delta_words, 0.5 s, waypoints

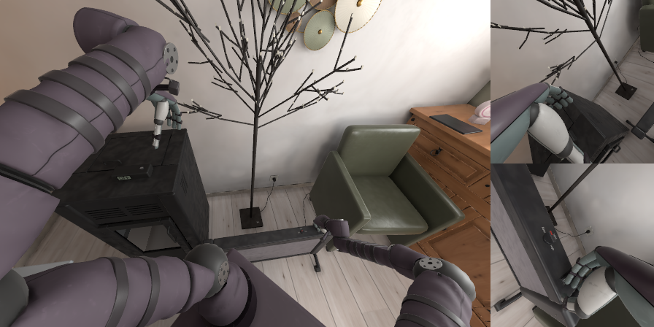R 465 991 410, 37 93 -4, -44 21 87, 18, tips 15 26 139, 21 58 140, 4 59 141, -13 59 136, -27 62 121. L -234 287 410, -18 97 -14, -11 -17 -98, 114, tips 15 24 137, 21 -109 141, 4 -109 140, -13 -110 136, -28 -111 118. Camera 1479, 0 71 71, 100 0 0

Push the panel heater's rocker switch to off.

R up 41 tipaway 0 open 35t500480501i499521500m500515499r500518500l500515501 L left 120 down 81 away 1 tipnear 3 ccw 18 tipleft 8
